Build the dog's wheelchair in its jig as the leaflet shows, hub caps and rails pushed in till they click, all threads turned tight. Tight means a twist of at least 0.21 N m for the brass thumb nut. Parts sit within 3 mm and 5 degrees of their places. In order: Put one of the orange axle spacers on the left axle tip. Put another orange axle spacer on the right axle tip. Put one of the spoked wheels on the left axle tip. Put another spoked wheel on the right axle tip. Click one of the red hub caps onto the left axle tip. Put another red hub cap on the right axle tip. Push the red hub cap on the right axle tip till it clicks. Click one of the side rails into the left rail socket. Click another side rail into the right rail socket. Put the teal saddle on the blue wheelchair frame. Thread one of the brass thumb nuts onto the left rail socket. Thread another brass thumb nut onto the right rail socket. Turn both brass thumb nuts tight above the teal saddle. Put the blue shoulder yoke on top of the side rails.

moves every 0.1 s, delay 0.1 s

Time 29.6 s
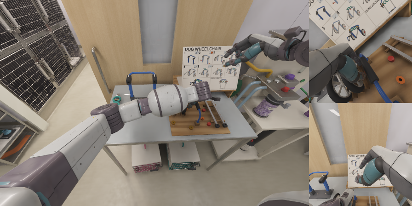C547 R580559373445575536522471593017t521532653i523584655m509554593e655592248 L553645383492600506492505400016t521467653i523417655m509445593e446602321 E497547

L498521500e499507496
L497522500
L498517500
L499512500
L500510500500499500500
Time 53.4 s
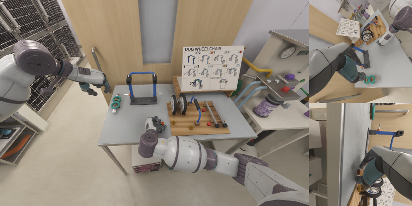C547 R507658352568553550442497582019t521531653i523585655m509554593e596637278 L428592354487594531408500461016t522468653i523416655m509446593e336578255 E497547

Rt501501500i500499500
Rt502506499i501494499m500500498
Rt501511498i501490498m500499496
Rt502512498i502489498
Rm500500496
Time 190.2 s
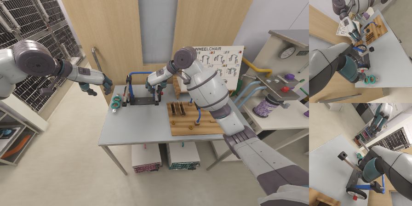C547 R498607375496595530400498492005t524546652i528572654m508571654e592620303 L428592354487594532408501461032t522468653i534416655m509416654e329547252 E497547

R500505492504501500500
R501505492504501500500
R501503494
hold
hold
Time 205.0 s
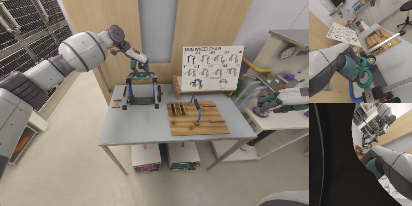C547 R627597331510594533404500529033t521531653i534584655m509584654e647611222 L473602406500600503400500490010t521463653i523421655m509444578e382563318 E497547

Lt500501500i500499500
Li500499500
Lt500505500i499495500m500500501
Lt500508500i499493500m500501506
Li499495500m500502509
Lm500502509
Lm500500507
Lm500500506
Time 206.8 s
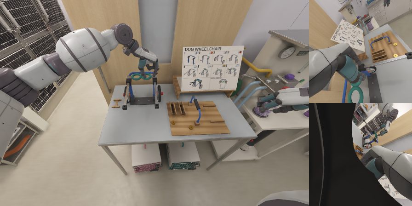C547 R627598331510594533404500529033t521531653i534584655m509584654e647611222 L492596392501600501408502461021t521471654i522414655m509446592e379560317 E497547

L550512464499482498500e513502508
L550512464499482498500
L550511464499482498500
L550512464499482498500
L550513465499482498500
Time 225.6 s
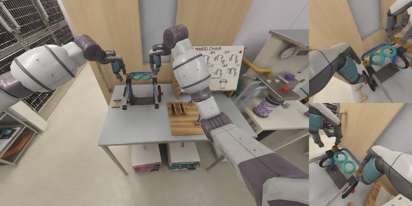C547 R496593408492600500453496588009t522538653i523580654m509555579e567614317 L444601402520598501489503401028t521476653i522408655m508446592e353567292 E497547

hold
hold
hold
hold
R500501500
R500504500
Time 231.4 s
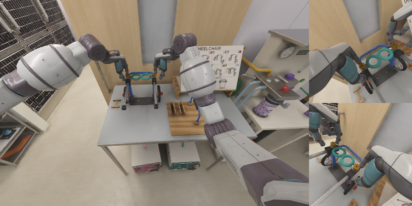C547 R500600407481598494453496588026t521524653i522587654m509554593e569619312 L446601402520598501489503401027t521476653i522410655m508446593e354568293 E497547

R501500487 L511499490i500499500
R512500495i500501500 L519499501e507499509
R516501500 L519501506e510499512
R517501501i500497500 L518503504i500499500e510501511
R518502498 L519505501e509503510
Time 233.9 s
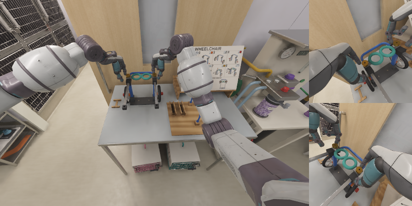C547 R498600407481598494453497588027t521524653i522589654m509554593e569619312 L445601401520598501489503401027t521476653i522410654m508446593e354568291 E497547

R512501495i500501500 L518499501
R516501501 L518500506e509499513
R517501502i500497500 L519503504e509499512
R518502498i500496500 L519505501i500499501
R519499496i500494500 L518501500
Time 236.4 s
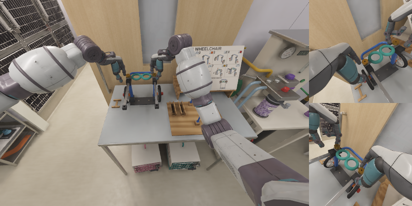C547 R496600404481598494453496588028t521524653i522592655m509554593e568621311 L445601398520598501489503401028t521476653i522409655m508446593e352568290 E497547

R514500501 L517501506e509499511
R518501502i500497500 L520501504
R520501498i500495500 L521501501i500502499
R520500495 L518501500i501505499
R514499502i500491499 L506499505i501507499
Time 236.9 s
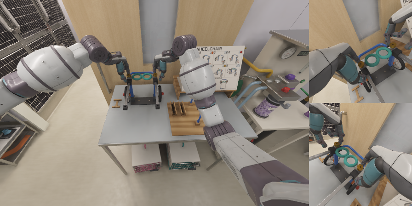C547 R503600403481598494453496588031t521524653i521597655m509554593e573621309 L452602400520598501489503401030t521476653i521404655m508446593e357568295 E497547

R504498512i501490499 L492498511
R485499514i500495499 L476499508i500505500
R470501509i500501500 L468502499i500502500
R471501495i499503500 L477502487i500499500
R484499485 L495499482
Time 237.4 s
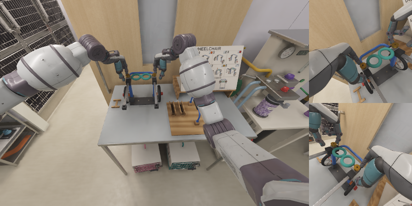C547 R499600408481598494453497588026t521524653i522588654m509554593e569619312 L445601403520598501489503401027t521476653i522411654m508446593e354568293 E497547

R500499486i500502500 L511498489
R511500494 L518499500e506499509
R515502500 L518501506e509499512
R516502502i500497500 L518503504i500499501e510501511
R518501499 L519505501
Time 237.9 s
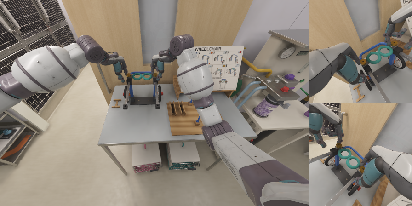C547 R498600404481598494453496588029t521524653i522594655m509554593e569621311 L448600400520598502490504401027t521476653i522411654m508446593e354567293 E497547

R520501497i499495500 L520505501i499497501
R517501505i500492500 L510501508i500502500
R508500513i501488499 L497501512i500504500
R488498513i501490499 L478498507i500505500
R470498507i500499500 L467499497i500502500
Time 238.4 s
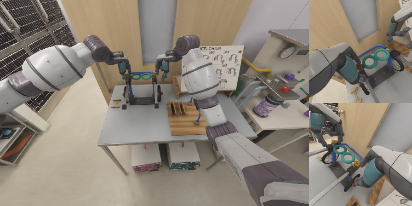C547 R505600406481598494453496588027t521524653i522590655m509554593e572620310 L451601403520598501489503401029t521476653i521407655m508446593e356568296 E497547

R469500494i499503500 L476502486i500501499
R482501485 L494501482
R500501487i500502500 L511500490
R511501495i500501500 L518499501e506498509
R515502500 L518501506
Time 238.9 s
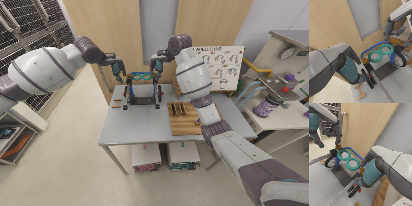C547 R497600404481598495453496588029t521524653i522593655m509554593e569620312 L446601399520598502489504401028t521476653i522409654m508446593e353568292 E497547

R516501501i500497500 L518501504
R518500498i500495500 L519501500i500504500
R520499495i500493499 L517499499i501506500
R516499502i500491499 L508499505i501507500
R506499512i501490499 L494498512i501508500
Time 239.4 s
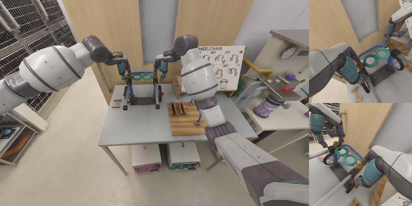C547 R504600403481598494453496588031t521524653i521597655m509554593e573621309 L453601400520598501489503401030t521476653i521404655m508446593e357568295 E497547

R487499514i501493499 L476499508
R470500509i500501500 L467502498i500502500
R470500495 L477502487i499498500
R483500484i499503501 L495500482
R501500486 L511499489e499498499
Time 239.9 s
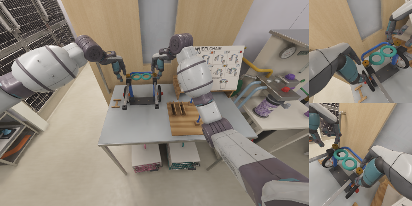C547 R497600406481598493453497588027t521524653i522589654m509554593e569618312 L444601401520598501489503401027t521476653i522411655m508446593e354568291 E497547

R511501494e503504495 L518500500i500499500
R515501500e505502496 L518500506
R516502502 L518502504i500498500
R518502499 L519506501
R520501497i500495499 L519504502i500499500
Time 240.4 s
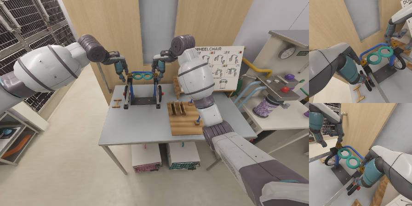C547 R500600404481598494453496588029t521524653i522594655m509554593e571621311 L449600401520598502490504401028t521476653i522409655m508446593e355568294 E497547

R517500504i501492499 L510501507
R508500513i501489498 L497500512i500504500
R488498514i501491499 L478499507i500504500
R470498507i500499500 L467499497i500502500
R469500494i499502501 L476502486
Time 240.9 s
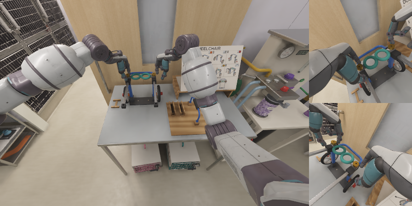C547 R501600408481598494453496588026t521524653i522588654m509554593e568619312 L447601403520598501489503401028t521476653i522408655m508446593e353568293 E497547

R482501485i499503501 L494500482
R501501487i500502500 L511500490
R512501494 L518500501e506499509
R515502500 L518501506e509499512
R516501502 L519501503e510501511
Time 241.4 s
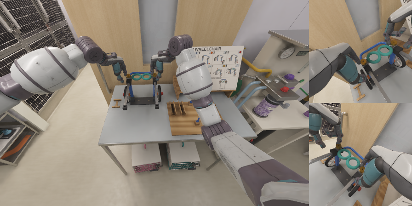C547 R497600404481598495453496588030t521524653i522595655m509554593e568621311 L446601400520598502489504401029t521476653i522407655m508446593e353568292 E497547

R518499498i500494500 L519500500e509502510
R520499495 L517500499i501506499e508501508
R515500502i500491499 L507499505i501507499
R506498512i501490499 L494497512i501507499
R486500514 L476500508i500506500
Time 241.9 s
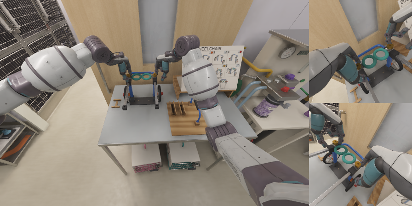C547 R505600405481598494453496588027t521524653i522590655m509554593e572620311 L452601403520598501489504401028t521476653i522408654m508446593e357568297 E497547

R470501509i500501500 L467503498i500501500
R470500495i499503500 L477502487i500499500
R484499484 L495499482i499498500
R501500486i500502500 L511499489
R511500494 L518499501
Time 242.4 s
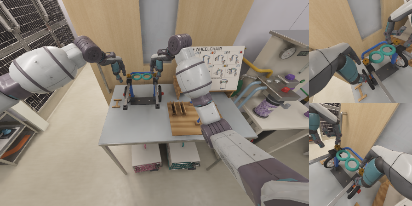C547 R496600405482598494453497588028t521524653i522591654m509554593e569620312 L444602399521598501489504401027t521476653i522410654m508446593e353568290 E497547

R514502500 L518501506i500499500
R515502502i500497500 L518502504e509500511
R518502499i500496500 L519506501e508501511
R520501497 L520505501i499497501
R517500505i500492500 L511501507
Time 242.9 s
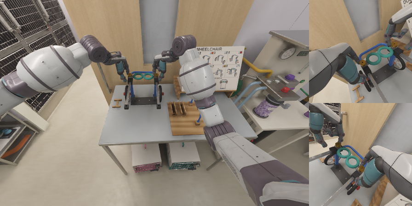C547 R502600404481598494453496588030t521524653i522596655m509554593e573621310 L451601401520598502490504401029t521476653i521406655m508446593e357568294 E497547

R508499513i500488499 L497500512i500504500
R488498513i501490499 L478499507i500504500
R471498509i500499500 L467500499i500502500
R474500503i499503500 L473501495
hold
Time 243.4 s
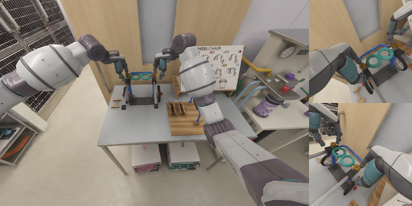C547 R499600408481598494453496588026t521524653i522587654m509554593e569618312 L445601403520598501489503401028t521476653i522408655m508446593e354568293 E497547

R502500500i500502500
Ri500501500
R502501501
hold
hold
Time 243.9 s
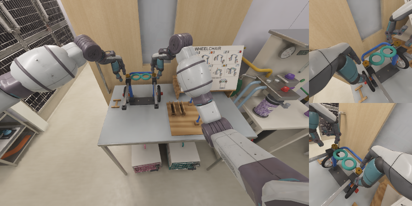C547 R497600408481598494453496588028t521524653i522591655m509554593e567618313 L443601402520598501489503401028t521476653i522408655m508446593e352567291 E497547

L499500499
hold
hold
hold
hold
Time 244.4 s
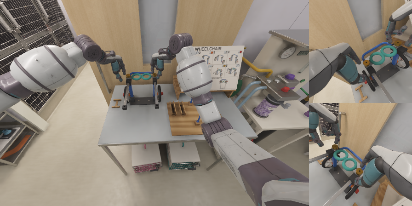C547 R497600408481598494453496588028t521524653i522591655m509554593e568618313 L443601402520598501489503401028t521476653i522408655m508446593e353567292 E497547

R495501491 L501501491
R492501483 L505501484
R498501486 L510500489
R508499495 L514499500e506499507
R514500500 L517500506e509498511
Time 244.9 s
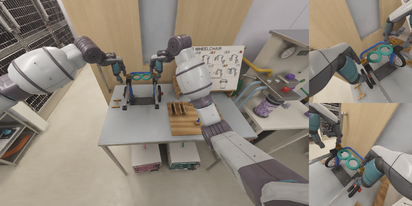C547 R496600404481598494453496588029t521524653i522593655m509554593e568620311 L446601398520598501489504401028t521476653i522408655m508446593e353568290 E497547

R518501502 L520501504i500502499
R520502498i500496500 L521501500
R520500495i500494500 L518500499i501507499
R514499502i500492499 L507499506i501509499
R505499512i501491499 L492499512i501508499
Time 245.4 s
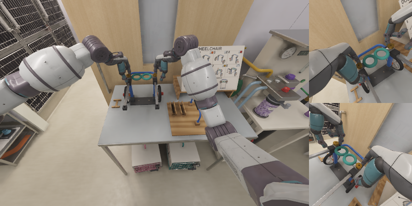C547 R504600403481598494453496588031t521524653i521597655m509554593e573621309 L453601400520598501489503401030t521476653i521404655m508446593e357568295 E497547

R486499515i500496499 L475500508i501505500
R470500509i500501500e479496508 L467502498
R471500495 L478502487i500500501
R483500484 L496499481i499497500
R500500486i500501500 L511498489
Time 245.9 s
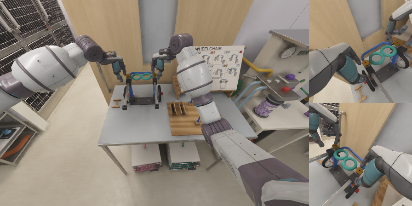C547 R497600407481598493453497588027t521524653i522590654m509554593e568619312 L444602401520598501489503401026t521476653i523412655m508446593e354567291 E497547

R511500494 L517499501
R515502500 L517501506
R515502502 L518503504
R517502499i500496500 L519506501i499496501e509501511
R520501497 L521506501
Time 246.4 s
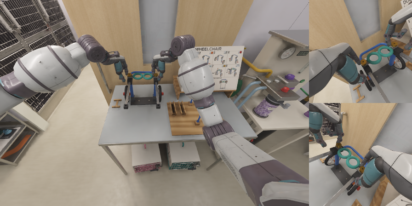C547 R500600404481598494453496588029t521524653i522594655m509554593e571621311 L449600400520598502490504401027t521476653i522411654m508446593e355568293 E497547

R518500505i499493500 L513502508
R510500513i500489500 L498501513
R488498514i501490499 L479499507i500505500
R470498507i500499500 L467499497i500503500
R468500494i499502500 L475501486i500502500
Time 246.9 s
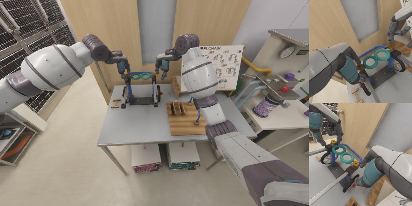C547 R503600407481598494453496588027t521524653i522588655m509554593e570619311 L449601403520598501489503401029t521475653i521407655m508446593e355568295 E497547

R482501485 L494500482
R500500487i500502500 L511499490
R512501494 L519500501
R515502500 L518501505e509499512
R515501501 L518502503e509499511
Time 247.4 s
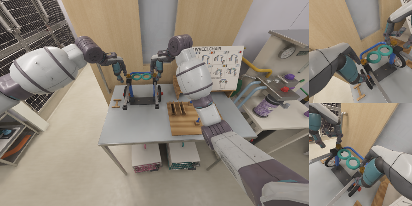C547 R498600404481598494453496588029t521524653i522594655m509554593e569621311 L447601400520598502489504401029t521476653i521407655m508446593e354568293 E497547

R517500498i500496499 L519501500
R520499495i500494499 L518500500i501506499
R516500503i500492499 L508500505i501508499
R507499512i501490499 L494499511i501508499
R487498514i500493499 L477499508i501506499
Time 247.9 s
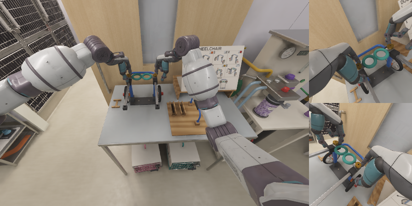C547 R504601404481598494453496588029t521524653i521594655m509554593e573621309 L453601401520598501489503401029t521476653i521406655m508446593e357568296 E497547

R470500508i500500501 L467501498
R470501495i499503501 L476502487i500499500
R483500485 L495500482i499498501
R501500486i500501500 L511499489i499497501
R511500494 L518499501
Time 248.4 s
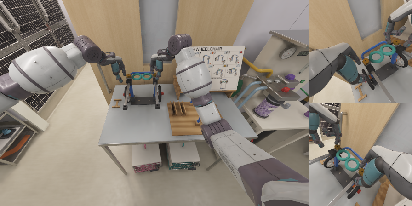C547 R496600405482598494453496588029t521524653i521594655m509554593e569620311 L445601398520598501489504401028t521476653i522410655m508446593e353568290 E497547

R514501500 L518501506e509499512
R515501502i500497499 L518503504
R518502498i500496499 L518504501
R519500496i500495499 L518501500
R516498504i500492499 L509500506i501505500
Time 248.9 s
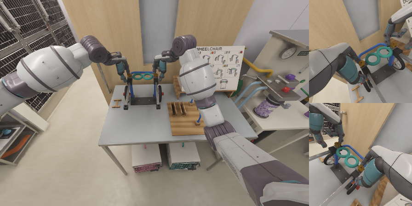C547 R502601403481598494453496588030t521524653i521596655m509554593e573621309 L451601400520598502490504401030t521476653i521405655m508446593e357568294 E497547

R507498513i501489499 L495499512i501507499
R487499513i501492499 L477499507i501506499
R470500507i500500501 L468501497i500502500
R470501494i499503501e482503501 L477502486i499499500
R483500485 L495500482
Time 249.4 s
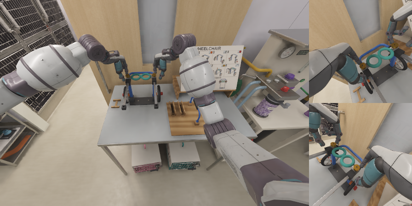C547 R499600407481598494453497588026t521524653i522588654m509554593e569618312 L446601402520598501489503401027t521476653i522410654m508446593e354568293 E497547

R500500487 L510499490i500499500
R511500494 L518500501
R515501500 L518501506e509499512
R516501502 L518502503
R517501498i500496499 L519503500
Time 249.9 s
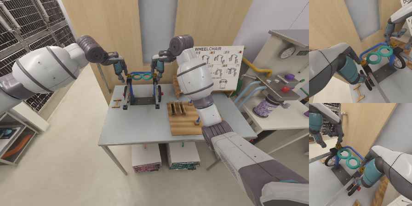C547 R498600404481598494453496588029t521524653i521594655m509554593e569621311 L448601400520598502490504401029t521476653i521407655m508446593e354568293 E497547

R519499496i501495499 L517500500
R516499503i501493499 L508499506i501507500
R507499512i501490499 L494498512i501508500
R487499513i501493499 L477499507
R470500508i500500501 L468502498
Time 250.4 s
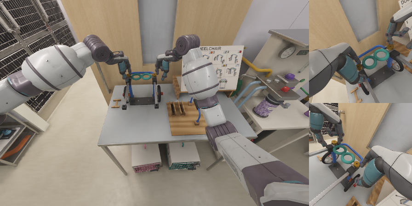C547 R505600406481598494453496588027t521524653i522590654m509554593e572620311 L452601403520598501489503401028t521476653i522409655m508446593e357568296 E497547

R470501495i499503501 L477502487i499499500
R483500485 L495500482
R500500487i500501500 L510499489
R511500494 L518499500i500499500e507498508
R515501500 L518500506
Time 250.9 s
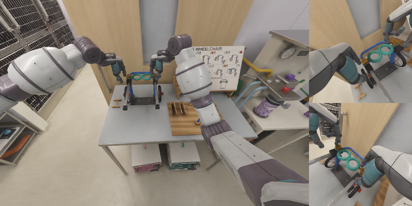C547 R496600404481598494453496588029t521524653i521593655m509554593e568620311 L446601399520598502489504401027t521476653i522410655m508446593e353568291 E497547

R516501501i500497499 L519502504i500498500
R517502498i500496499 L519506501
R519501497 L521506501i499495501
R517500506i500492499 L516506508i499494501
R511500515i501488499 L504504514
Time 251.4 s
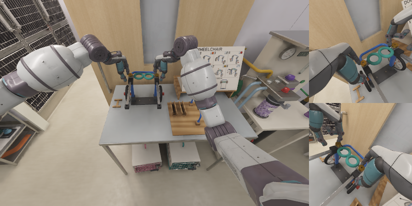C547 R503601404481598494452496588032t521524653i521599655m509554593e574621310 L452600401520598503491505401029t521476653i521407655m508446593e358568295 E497547

R491497514i501488499 L482499508
R472497508i500498500 L468498497i500502500
R472498502i499503500 L472500493i500503500
Ri499504501
L501501500
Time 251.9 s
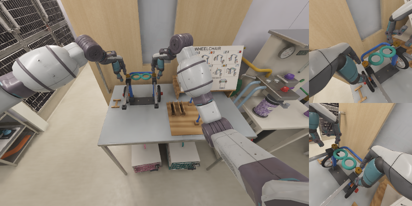C547 R498600409482598494453497588027t521524653i522590654m509554593e569618314 L444601402520598501489504401028t521476653i522408655m508446593e354568292 E497547

hold
hold
hold
hold
hold
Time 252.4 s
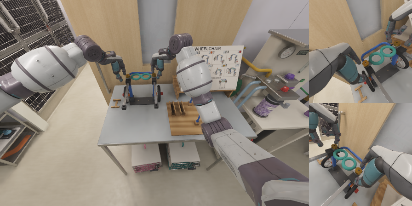C547 R497600408481598494453496588028t521524653i522591655m509554593e567618313 L443601402520598501489503401028t521476653i522408655m508446593e353568291 E497547

R500500499
hold
hold
hold
R495501491 L501500491
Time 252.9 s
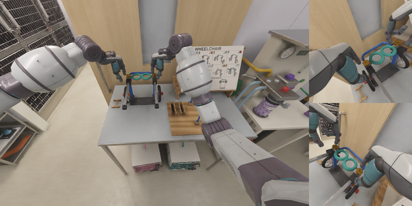C547 R497600408481598494453496588028t521525653i522591655m509554593e568618313 L443601402520598501489503401028t521476653i522408655m508446593e353568292 E497547

R493501484 L505501484e494497494
R499501486 L510501490
R508499495 L514499501
R513500500 L517499506
R517501501 L521499504
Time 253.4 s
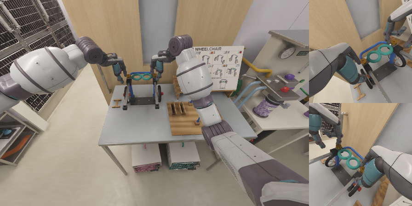C547 R497600404481598494453496588029t521525653i521593655m509554593e569620311 L446602399520598501490503401028t521476653i522409655m508446593e353568292 E497547

R519501498i500497499 L522502501i500499500
R519501497 L522503500
R516501505i501492499 L518503507i500497500
R511500515i501488499 L510502513i499496500
R495500516i501486499 L496502509i499493501
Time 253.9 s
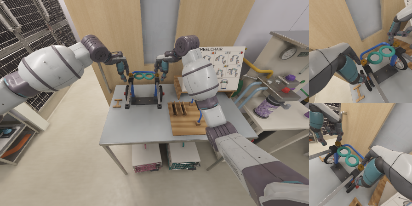C547 R505600404482598494452496588032t521524653i521599655m509554593e575621310 L450601402519598502492504400025t521476653i522414654m508446593e358568296 E497547

R478500509i501490499 L485501499i498488502
R474500495 L487501489i498486502
R481499485i500499500e490507495 L495500483i499495500e489497488
R496499486i499504500 L506500489i500502500e498498498
R508499494 L514499500e506500508
